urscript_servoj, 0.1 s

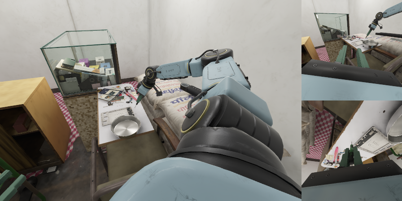R joints 27 92 -48 81 -75 44 160, 406 -633 794, 45 4 -89, -7 100 1, 12. L joints 17 2 -21 99 -99 56 104, 458 -69 873, 27 -96 0, -93 -26 -26, 30. Torso joints 185. Camera 59 -79 1235, 36 -74 -57, -90 -44 0
servoj([0.4746, 1.5992, -0.8411, 1.4192, -1.3079, 0.7719, 2.7878]) # right
rq_move(227) # right
servoj([0.2883, 0.0263, -0.3605, 1.7193, -1.7356, 0.9705, 1.8126]) # left
rq_move(184) # left
set_torso([0.185])

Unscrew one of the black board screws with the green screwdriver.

servoj([0.4760, 1.5930, -0.8391, 1.4145, -1.3148, 0.7822, 2.7893]) # right
rq_move(254) # right
servoj([0.2887, 0.0260, -0.3609, 1.7189, -1.7365, 0.9703, 1.8133]) # left
